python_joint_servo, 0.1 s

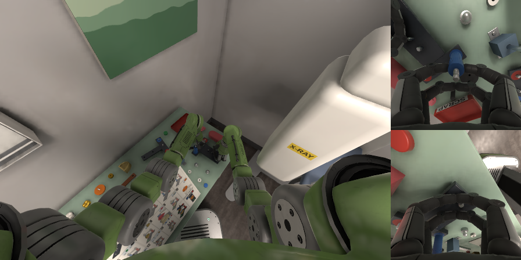R joints 7 -2 30 55 47 -108 -157, 464 -195 817, -7 22 -97, -100 -6 6, 0, tips 18 -4 127, 18 6 128, -18 6 129, -18 -5 130. L joints -29 29 11 46 148 103 96, 533 -56 869, 1 0 -100, -15 99 0, 19, tips 18 18 129, 18 -18 130, -18 -7 125, -18 7 125. Torso joints 848. Base. Head -7 56. Camera 102 -8 1683, 56 -7 -83, -12 -99 0
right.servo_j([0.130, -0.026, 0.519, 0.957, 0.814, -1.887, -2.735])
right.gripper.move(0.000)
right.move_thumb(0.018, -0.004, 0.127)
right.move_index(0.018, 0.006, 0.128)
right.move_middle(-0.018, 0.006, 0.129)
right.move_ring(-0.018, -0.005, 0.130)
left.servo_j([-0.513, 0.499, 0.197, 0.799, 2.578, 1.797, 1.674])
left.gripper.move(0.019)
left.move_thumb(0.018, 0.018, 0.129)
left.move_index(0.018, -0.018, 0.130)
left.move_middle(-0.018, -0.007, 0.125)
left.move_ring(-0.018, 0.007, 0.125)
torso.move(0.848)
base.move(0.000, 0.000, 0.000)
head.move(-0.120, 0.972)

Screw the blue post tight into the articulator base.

right.servo_j([0.138, -0.010, 0.493, 0.932, 0.819, -1.867, -2.757])
right.move_thumb(0.018, 0.001, 0.125)
right.move_index(0.018, -0.006, 0.123)
right.move_middle(-0.018, -0.006, 0.122)
right.move_ring(-0.018, 0.006, 0.123)
left.servo_j([-0.527, 0.515, 0.213, 0.750, 2.586, 1.776, 1.183])
left.gripper.move(0.005)
left.move_thumb(0.018, 0.010, 0.126)
left.move_index(0.018, -0.004, 0.124)
left.move_middle(-0.018, -0.004, 0.124)
left.move_ring(-0.018, 0.004, 0.125)
